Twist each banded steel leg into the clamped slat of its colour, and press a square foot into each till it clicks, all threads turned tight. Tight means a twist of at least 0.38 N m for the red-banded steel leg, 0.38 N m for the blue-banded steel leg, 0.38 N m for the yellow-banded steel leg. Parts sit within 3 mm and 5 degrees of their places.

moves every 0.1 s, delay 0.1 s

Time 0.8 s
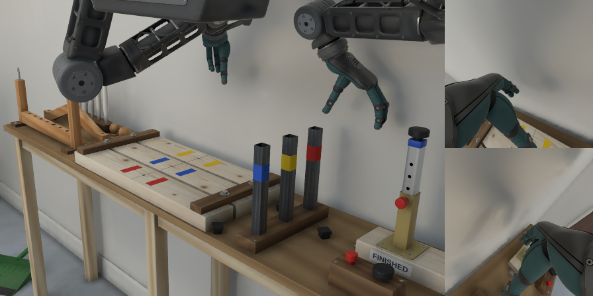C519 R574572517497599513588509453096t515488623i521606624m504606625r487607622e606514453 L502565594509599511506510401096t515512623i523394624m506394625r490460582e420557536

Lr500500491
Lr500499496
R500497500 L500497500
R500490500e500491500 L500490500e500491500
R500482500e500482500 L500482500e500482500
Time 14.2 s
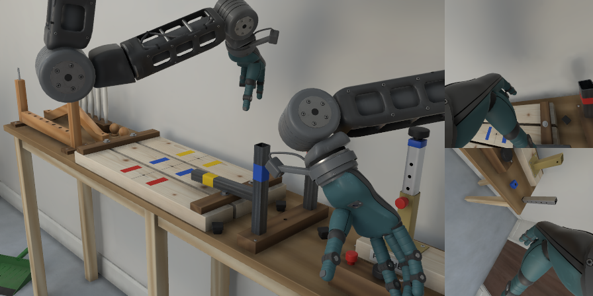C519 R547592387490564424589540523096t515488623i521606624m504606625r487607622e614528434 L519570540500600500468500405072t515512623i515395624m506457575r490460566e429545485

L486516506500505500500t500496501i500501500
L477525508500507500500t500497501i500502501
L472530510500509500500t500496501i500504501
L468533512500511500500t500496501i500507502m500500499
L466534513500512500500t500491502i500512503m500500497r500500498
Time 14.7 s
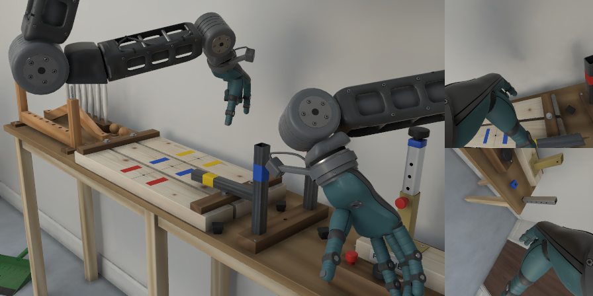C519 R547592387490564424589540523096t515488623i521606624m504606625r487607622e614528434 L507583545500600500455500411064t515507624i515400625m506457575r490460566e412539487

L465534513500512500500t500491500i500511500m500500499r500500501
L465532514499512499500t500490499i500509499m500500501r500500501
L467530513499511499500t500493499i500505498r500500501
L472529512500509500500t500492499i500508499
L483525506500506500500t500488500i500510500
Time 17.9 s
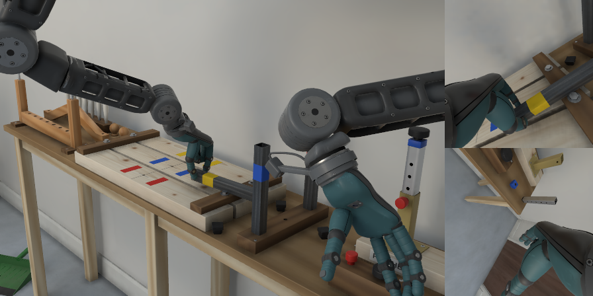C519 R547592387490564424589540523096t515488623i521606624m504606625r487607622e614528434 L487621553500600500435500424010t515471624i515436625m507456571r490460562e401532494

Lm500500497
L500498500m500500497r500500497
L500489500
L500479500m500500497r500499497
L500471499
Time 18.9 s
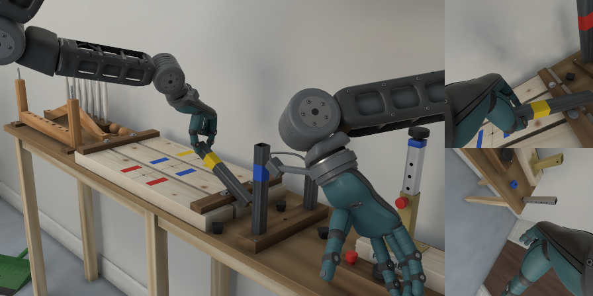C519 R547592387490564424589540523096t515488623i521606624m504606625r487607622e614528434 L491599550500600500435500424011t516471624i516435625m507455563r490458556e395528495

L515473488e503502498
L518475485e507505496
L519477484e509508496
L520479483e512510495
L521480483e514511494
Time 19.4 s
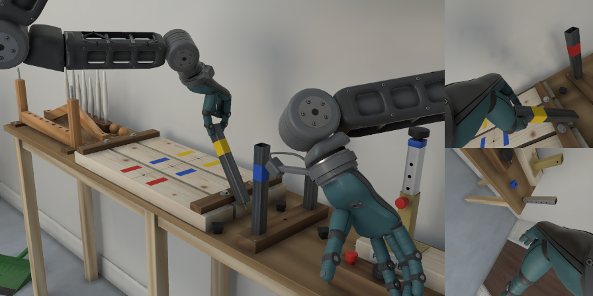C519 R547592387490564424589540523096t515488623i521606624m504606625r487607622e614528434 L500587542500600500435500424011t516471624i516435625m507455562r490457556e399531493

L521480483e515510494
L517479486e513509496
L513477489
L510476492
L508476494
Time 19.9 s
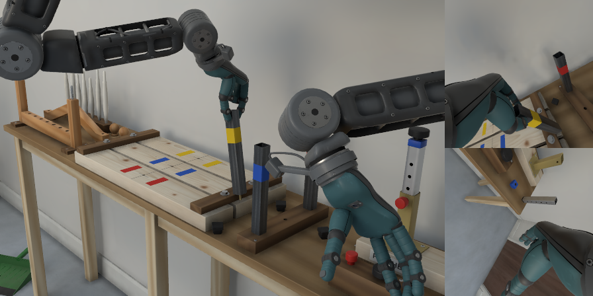C519 R547592387490564424589540523096t515488623i521606624m504606625r487607622e614528434 L509575535500600500435500424011t515471624i516435625m507455562r490457556e405536491

L506478496
L504482497
L502489498
L501496499
hold
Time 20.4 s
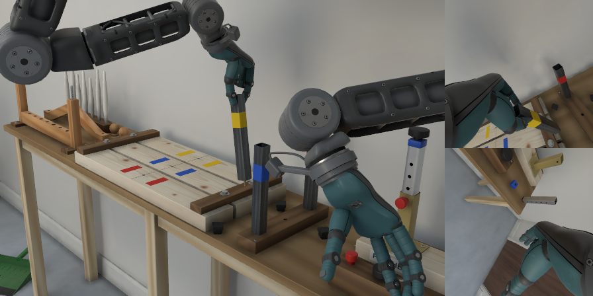C519 R547592387490564424589540523096t515488623i521606624m504606625r487607622e614528434 L510568533500600500435500424011t515471624i516435625m507455562r490457556e408537491

hold
L499499507500496500500t502486496i501514495m500501501
L498499514501492501500t503477492i503523491r500500501
L497499519501489501500t504471489i505529488
L496500521500488501500t503470488
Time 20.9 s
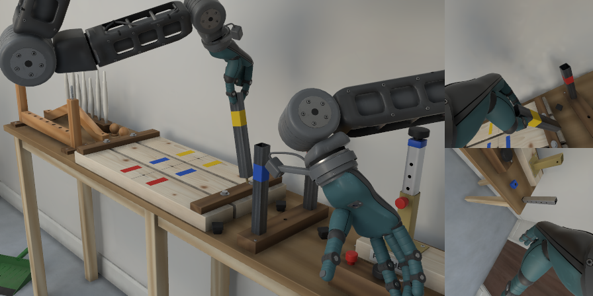C519 R547592387490564424589540523096t515488623i521606624m504606625r487607622e614528434 L510568538499600500443500418010t516471624i515436625m507456563r490457556e411539491

L496500522500487501500
L497499522501487501500i505528488m500499500r500500499
L497499522501487502500
L496499522500487502500
L496499522500487501500
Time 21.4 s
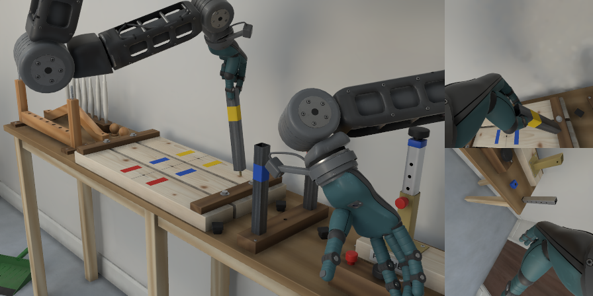C519 R547592387490564424589540523096t515488623i521606624m504606625r487607622e614528434 L507568550497600500465499406009t516470624i517436625m507455563r490457556e419542492

L497499522501487501500i503529487m500500499e515504507
L496499522501487502500
L497499522500487502500
L497500522500487501500
L497499522501487501500
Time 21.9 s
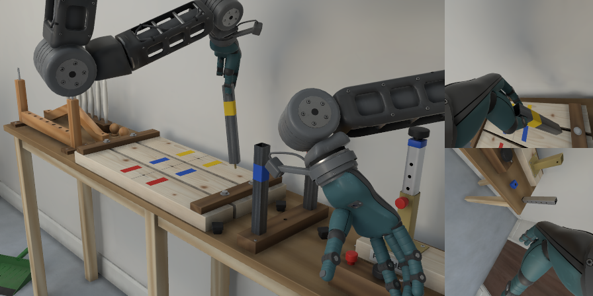C519 R547592387490564424589540523096t515488623i521606624m504606625r487607622e614528434 L505568562494600499488499401009t515470624i519436625m507455562r490457556e428544495

L496499522501487501500t505471489i502530487
L496499522501487501500
L496499523501487502500
L497499522500487502500
L496499522500487501500
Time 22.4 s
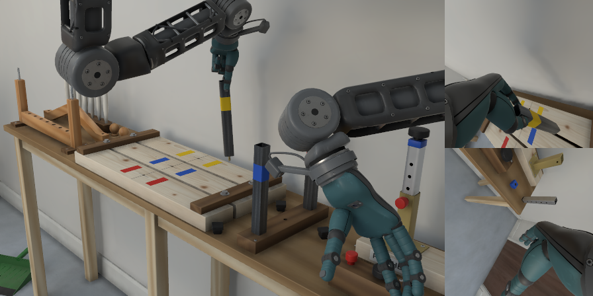C519 R547592387490564424589540523096t515488623i521606624m504606625r487607622e614528434 L503568574492600498513499401010t517470624i515437625m507455562r490457556e438545500

L496499522501488501500
L496500522501488502500
L497499523501487502500
L496499522500487501500e514496515
L494500521500488501500
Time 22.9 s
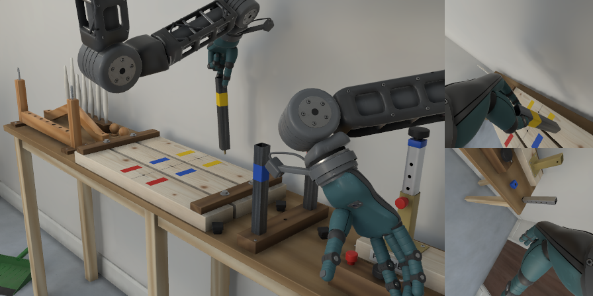C519 R547592387490564424589540523096t515488623i521606624m504606625r487607622e614528434 L500568586491600497536500407010t517470624i515437625m507455562r490457556e447544507

L492501521501489501500
L491501520501489501500
L489502519500490501500
L488503518500490501500
L487503517501491501500
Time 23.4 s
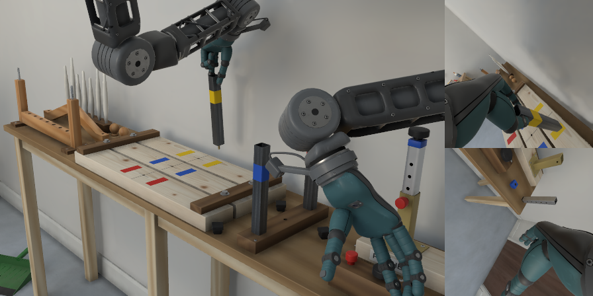C519 R547592387490564424589540523096t515488623i521606624m504606625r487607622e614528434 L495569596490599495554501416010t517470624i515437625m507455562r490457556e452542513

L486503517501491501500
L486504517501491501500
L486504517500492501500
L487506514500493501500
L489508511501494501500t501471488i505529487
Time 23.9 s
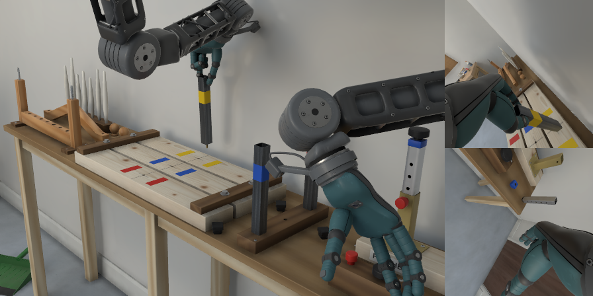C519 R547592387490564424589540523096t515488623i521606624m504606625r487607622e614528434 L487572605489599494567503426010t517470624i515437625m507455562r490457556e453540518

L493509507
L497508503500499500500
L499505501
hold
hold
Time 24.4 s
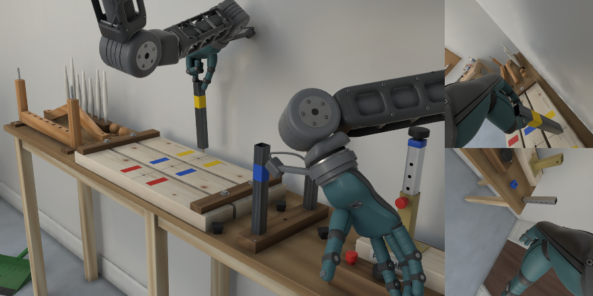C519 R547592387490564424589540523096t515488623i521606624m504606625r487607622e614528434 L485576606489599494569503428009t515470624i518436626m507455562r490457556e454539518

hold
Lt505471488
L499500500500499500500
L498500499500498500500
L498500498500498500500
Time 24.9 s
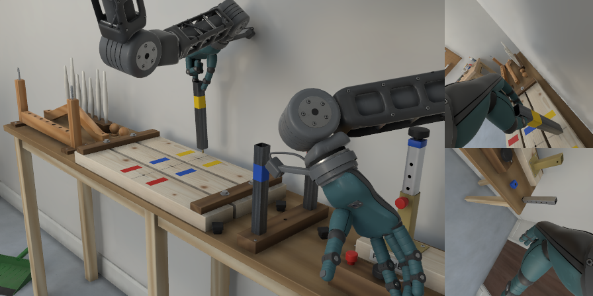C519 R547592387490564424589540523096t515488623i521606624m504606625r487607622e614528434 L485576606489599494570503429009t515470624i518436626m507455562r490457556e454539518

L497500498500498500500t506471488
L496501498500498500500
L496501498500497500500
L497501498500497500500
L497500498500498500500
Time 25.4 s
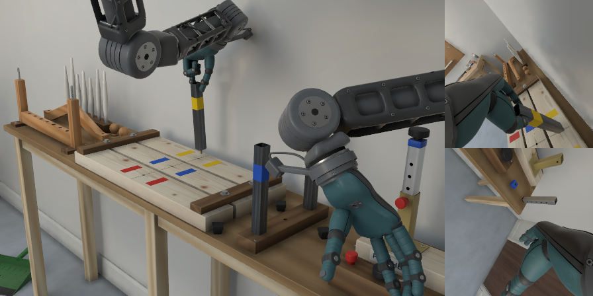C519 R547592387490564424589540523096t515488623i521606624m504606625r487607622e614528434 L483576605489599493573503432009t517470624i518436626m507455562r490457556e454540517

L497500498500498500500
L498500499
L499500500500499500500
hold
L500501500
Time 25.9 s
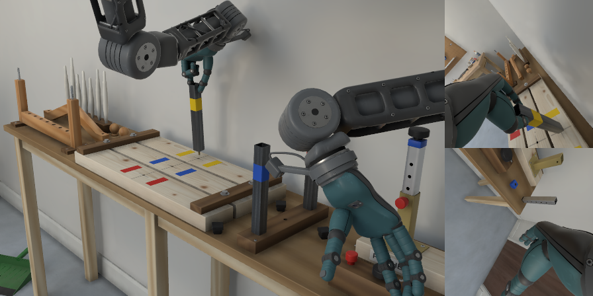C519 R547592387490564424589540523096t515488623i521606624m504606625r487607622e614528434 L482577604489599493575503434009t517470624i518436626m507455562r490457556e453540517

hold
L500501500
hold
hold
hold
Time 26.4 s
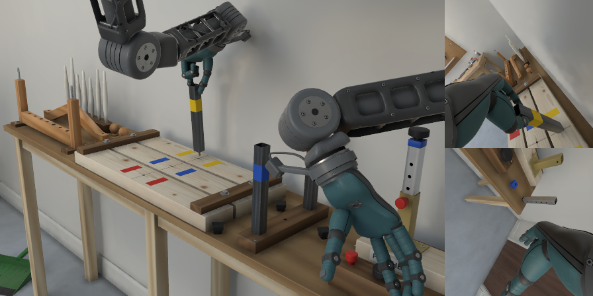C519 R547592387490564424589540523096t515488623i521606624m504606625r487607622e614528434 L482578604489599493575503434009t517470624i518436626m507455562r490457556e453540517

L501499501
L501499501499500501500t505471488
L502498501
L503498502499500502500
L503498502498500502500
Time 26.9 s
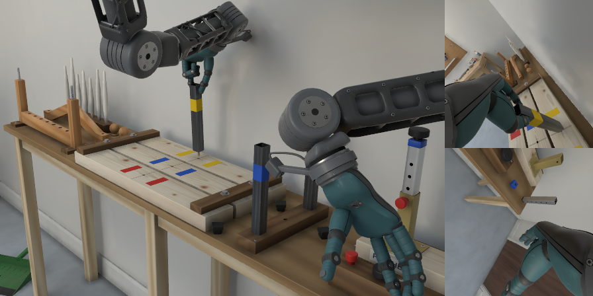C519 R547592387490564424589540523096t515488623i521606624m504606625r487607622e614528434 L483577605487599491575504434010t519470624i518436626m507455562r490457556e455539518

L504498502498500502500
L504499503497499503500t499471488
L504499503
L504499503497498504500
hold
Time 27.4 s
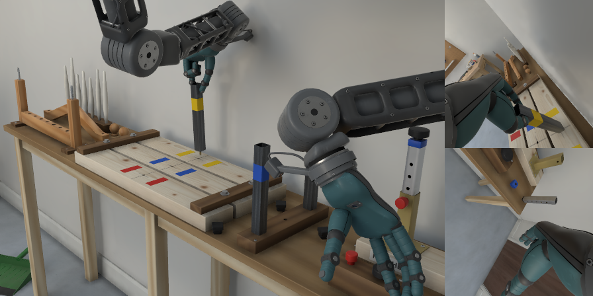C519 R547592387490564424589540523096t515488623i521606624m504606625r487607622e614528434 L483577605488599491573503432009t516470624i518436626m507455562r490457556e455539518

L504499502496497505500t504471488
L504500502
L504501502
L504501502
hold
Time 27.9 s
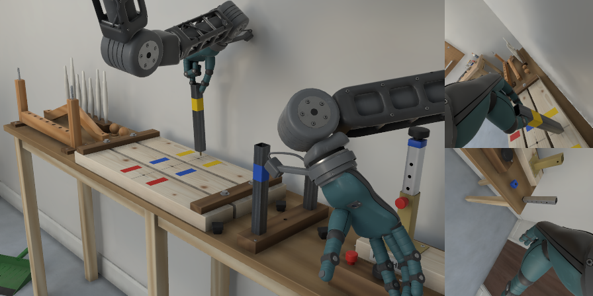C519 R547592387490564424589540523096t515488623i521606624m504606625r487607622e614528434 L484577605488599491573502431009t516470624i518436626m507455562r490457556e455539518

hold
hold
L503500501t505471488
L502501501497495506500
L500501500
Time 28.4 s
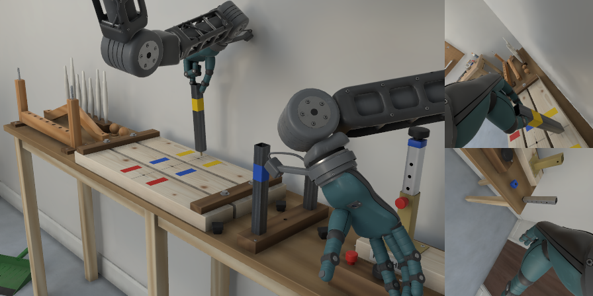C519 R547592387490564424589540523096t515488623i521606624m504606625r487607622e614528434 L484577605489599491573503432009t517470624i518436626m507455562r490457556e455539518

L499502500496494506500
L498502500496494506500
L498502500496494505500
L499500501t501471488
L501499501500501500500
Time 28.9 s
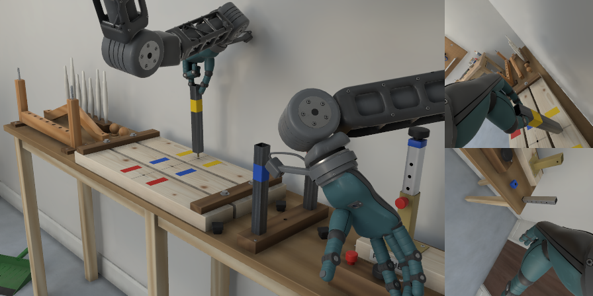C519 R547592386490564424589540522096t515488623i521606624m504606625r487607622e614528434 L482578604487599490576503435009t517470624i518436626m507455562r490457556e455539518

hold
L500499500499499501500
hold
L500499501499498501500
L500500500499499501500
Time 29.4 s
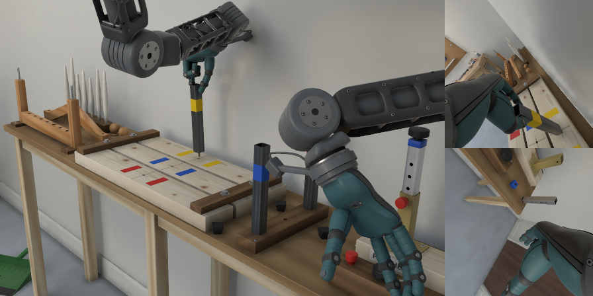C519 R547592387490564424589540523096t515488623i521606624m504606625r487607622e614528434 L483578605488599491575503434009t514470624i518436626m507455562r490457556e455539518

L500499500
L500496500
L500494500
L501494501
L501496501
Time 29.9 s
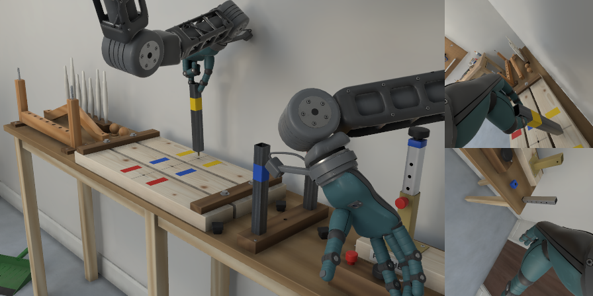C519 R547592387490564424589540523096t515488623i521606624m504606625r487607622e614528434 L483576605488599491575503434009t514470624i518436626m507455562r490457556e455539518

L501497501
hold
hold
hold
hold
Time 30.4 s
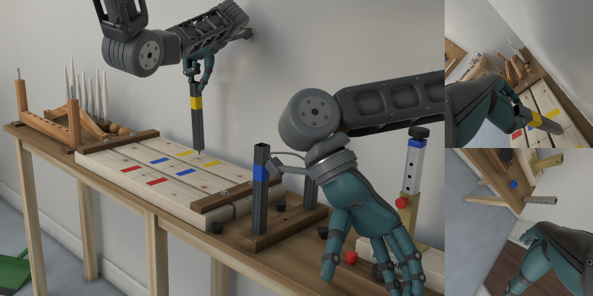C519 R547592387490564424589540523096t515488623i521606624m504606625r487607622e614528434 L483576605488599491575503433009t514470624i518436626m507455562r490457556e455539518

L500500501499498500500
L499501501499497500500
L499501502499497501500
L499501502499497501500
L499501502499497501500
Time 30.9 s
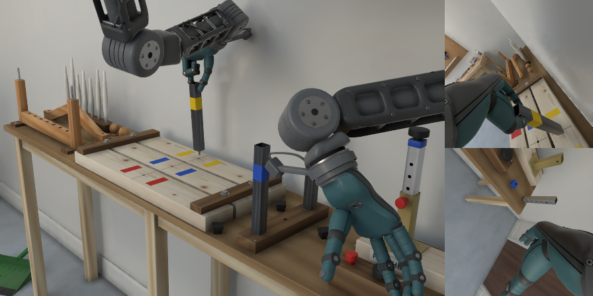C519 R547592387490564424589540523096t515488623i521606624m504606625r487607622e614528434 L483576605489599491576503435009t514470624i518436626m507455562r490457556e455539518

L499502502
hold
L500501501
L500501501
hold
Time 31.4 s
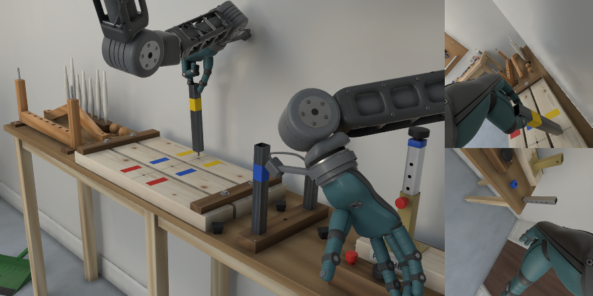C519 R547592387490564424589540523096t515488623i521606624m504606625r487607622e614528434 L482577605489599492576503436009t514470624i518436626m507455562r490457556e455539518

hold
hold
hold
L501500501
L502500501
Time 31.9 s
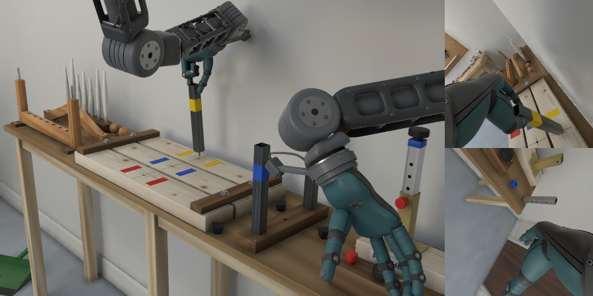C519 R547592387490564424589540523096t515488623i521606624m504606625r487607622e614528434 L482577605489599492577503436009t514470624i518436626m507455562r490457556e455539518

L503500501498498503500
L504500501498498504500
L501499501500499500500
hold
hold
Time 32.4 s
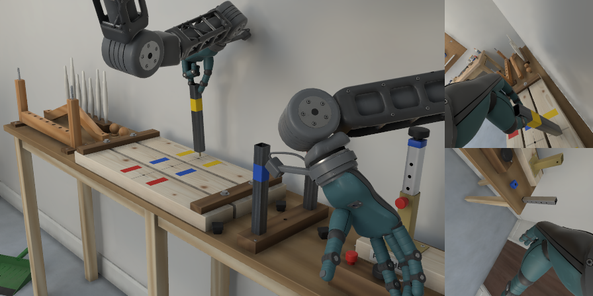C519 R547592387490564424589540523096t515488623i521606624m504606625r487607622e614528434 L483578605491599493577502436009t514470624i518436626m507455562r490457556e455540517

L500499500498499503500
L500499500499500502500
hold
hold
L501498500
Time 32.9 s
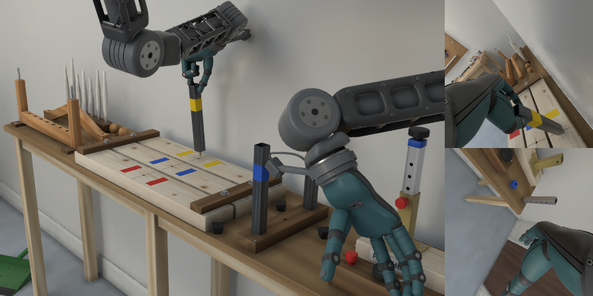C519 R547592387490564424589540523096t515488623i521606624m504606625r487607622e614528434 L482577605490599492576503436009t514470624i518436626m507455562r490457556e455539518

L501496500
L501494501
L501494501
hold
hold
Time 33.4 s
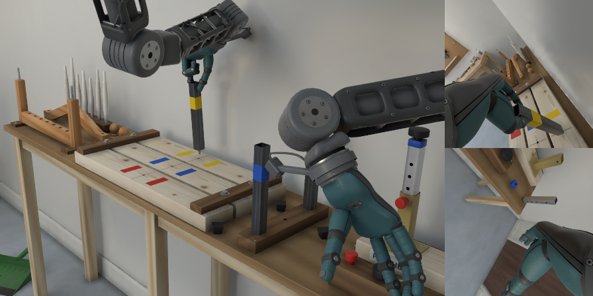C519 R547592387490564424589540523096t515488623i521606624m504606625r487607622e614528434 L482576605489599492576503436009t514470624i518436626m507455562r490457556e455539518

L501498501499499501500
L502498501
L503499502499498502500
L505500502498498503500
L506500502498497504500
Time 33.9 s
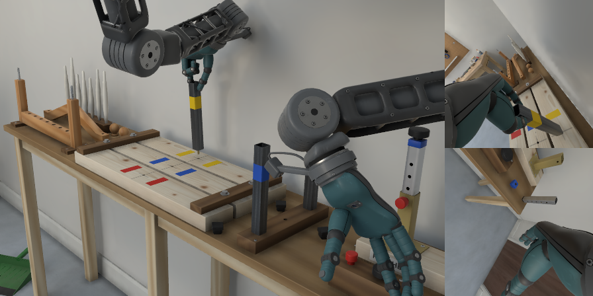C519 R547592387490564424589540523096t515488623i521606624m504606625r487607622e614528434 L482576605489599492577504436009t514470624i518436626m507455562r490457556e455539518

L507500502497497506500
L508500502497497507500
L509501503496496508500
L510501502
L510501503496496509500
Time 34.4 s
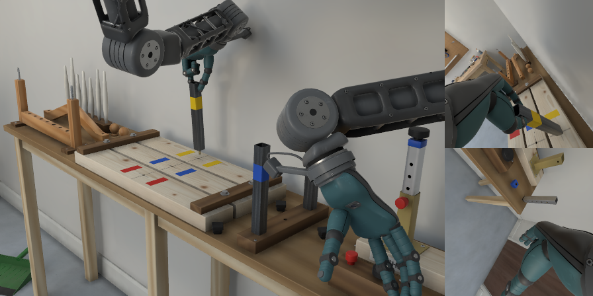C519 R546592387490564424589541523096t515488623i521606624m504606625r487607622e614528435 L483576605490599493577503436009t514470624i518436626m507455562r490457556e456539518

hold
L509501502
L509502502
hold
hold
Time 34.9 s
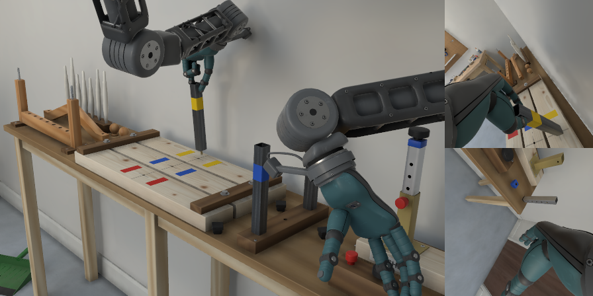C519 R546592387490564424589541523096t515488623i521606624m504606625r487607622e614528434 L483577606491599494577503436009t514470624i518436626m507455562r490457556e456539518

hold
L509502501494496512500
hold
L509503502493495513500
L510503502493494515500
L503499501500499501500
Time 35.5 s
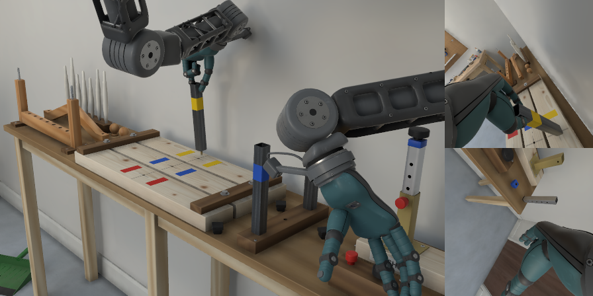C519 R546592386490564424589541523096t515488623i521606624m504606625r487607622e614528434 L483577605491599494577503436009t514470624i518436626m507455562r490457556e456539517

L503495503500499500500
hold
hold
hold
hold
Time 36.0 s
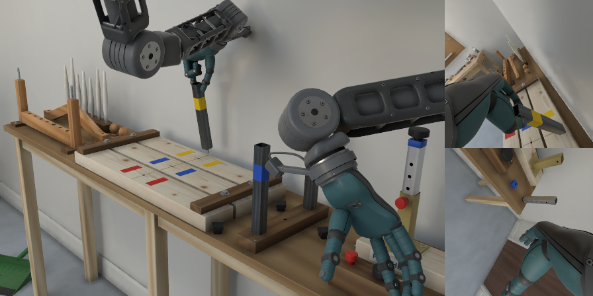C519 R547592387490564424589540522096t515488623i521606624m504606625r487607622e614528434 L485577606493600495576502436009t513470624i518436626m507455562r490457556e456540517

L500497501
L500495501
L501494501
L501494501
hold
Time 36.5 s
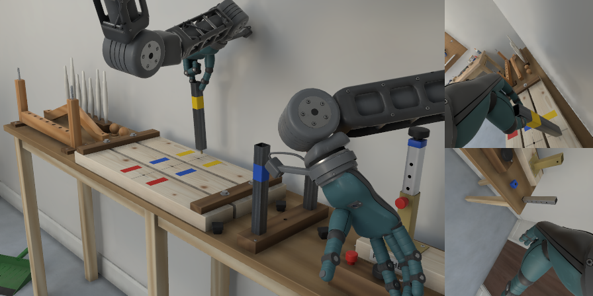C519 R547592387490564424589540523096t515488623i521606624m504606625r487607622e614528434 L484575606491599495576503436009t513470624i519436626m507455562r490457556e456540517

hold
hold
L502499501498497502500
L503500501498496503500
L504502502497495505500
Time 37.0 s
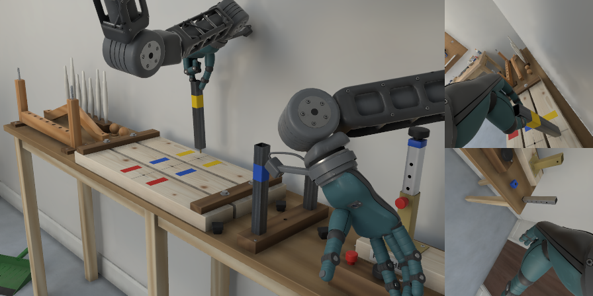C519 R547592387490564424589540523096t515488623i521606624m504606625r487607622e614528434 L484575605491599495577504436009t513470624i519436626m507455562r490457556e456540517

L505503502495494507500
L505504502494493509500
L505504502494493510500
L505505502493493511500
L505506502
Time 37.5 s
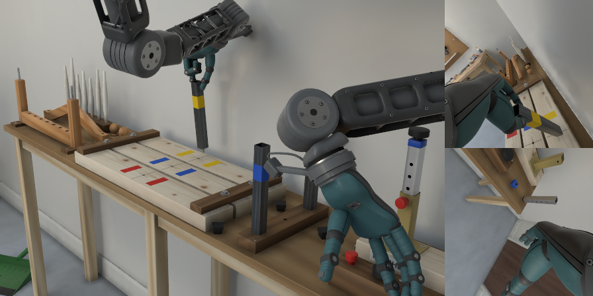C519 R547592387490564424589541523096t515488623i521606624m504606625r487607622e614528434 L484575605492600496578504437009t513470624i519436626m507455562r490457556e456540517

hold
L504506502
hold
hold
hold
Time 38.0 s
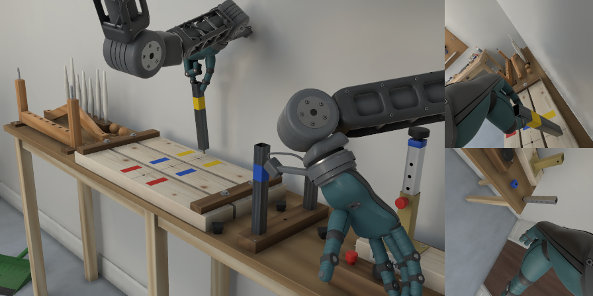C519 R547592387490564424589541523096t515488623i521606624m504606625r487607622e614528434 L484576605493600496578503437009t513470624i519436626m507455562r490457556e456540517

hold
hold
L504504503492493513500
L505505503492492514500
L503496502500499500500
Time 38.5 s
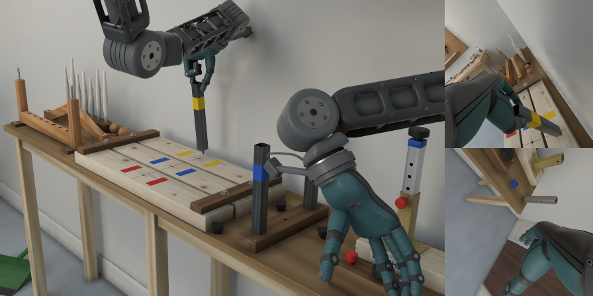C519 R546592386490564424589541523096t515488623i521606624m504606625r487607622e614528434 L484577605491600495578504438009t513469624i519436626m507455562r490457556e457540517

hold
hold
hold
L499500500497497505500
hold
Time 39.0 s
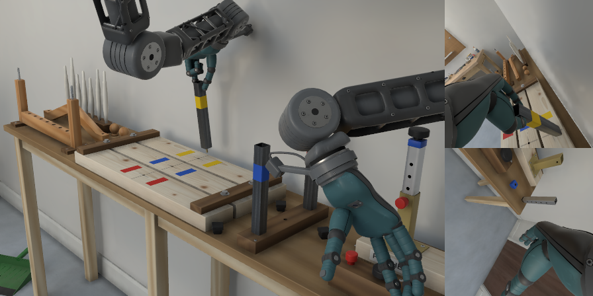C519 R547592387490564424589540522096t515488623i521606624m504606625r487607622e614528434 L485576605495600498577503436009t513469624i519436626m507455562r490457556e456540516

L501498502498497504500
L500500500499499502500
hold
hold
hold
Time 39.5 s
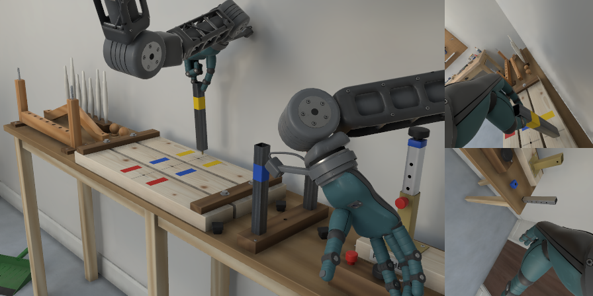C519 R547592387490564424589540523096t515488623i521606624m504606625r487607622e614528434 L485576605493600497577503437009t513469624i519436626m507455562r490457556e456540516

hold
L500500501497498504500
L501500501496497506500
L502502502494495508500
L502503502493494509500
